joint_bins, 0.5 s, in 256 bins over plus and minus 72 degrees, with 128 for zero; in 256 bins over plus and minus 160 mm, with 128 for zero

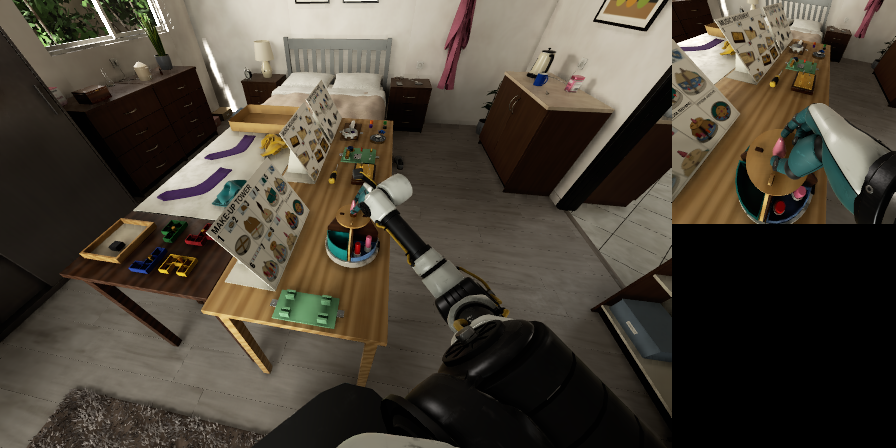R joints 15 41 94 28 -61 59, 572 -495 205, 37 35 -86, 70 -71 1, 21, tips 15 22 124, 15 72 125, 6 44 74, -10 40 66, -21 39 60. Torso joints 433. Base. Head -34 43. Camera 84 -92 744, 59 -39 -70, -56 -83 -1

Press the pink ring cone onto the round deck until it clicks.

129 130 131 130 124 130 54 128 128 128 128 128 128 128 128 128 128 128 128 128 128 128 128 128 128 128 128 128
